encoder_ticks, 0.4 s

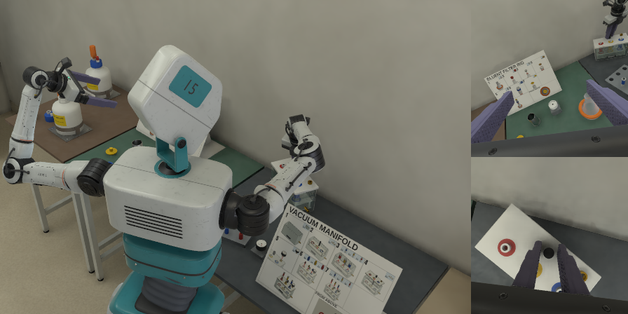R joints 94 21 -114 47 -83 65 44, 692 -256 145, 26 -8 -96, -29 -96 0, 28. L joints 9 74 51 110 -74 92 -21, 410 414 506, 74 -43 -51, -59 -78 -20, 128. Torso joints 399. Base. Camera -985 -523 1416, 77 25 -59, 32 -95 2
3119,2282,753,2578,1108,2784,2545,28,2146,2890,2625,3298,1206,3100,1814,128,399,0,0,2048

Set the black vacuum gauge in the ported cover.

3170,2329,756,2680,1103,2808,2550,66,2146,2891,2625,3298,1206,3099,1815,128,399,0,0,2048
